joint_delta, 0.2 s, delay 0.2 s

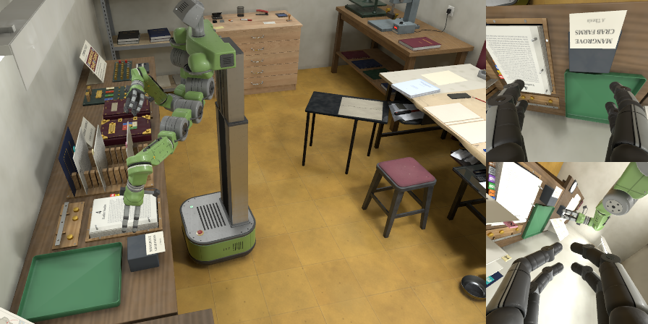R joints -35 -16 70 93 68 -93 -32, 401 217 377, 25 94 -24, -54 34 77, 11, tips 19 -14 147, 18 13 147, -18 14 147, -18 -14 147. L joints 59 76 6 21 67 -129 -104, 485 700 200, 28 -19 -94, 13 98 -16, 126, tips 18 74 147, 18 -74 147, -18 -74 147, -18 74 147. Torso joints 681. Base. Camera 402 1860 1208, -24 -77 -58, -95 31 -1

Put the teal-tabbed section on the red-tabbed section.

R665642491389640405321501t500501500i500500500m500500500r500501500 L500500501500501499500500r500500500 B500500500
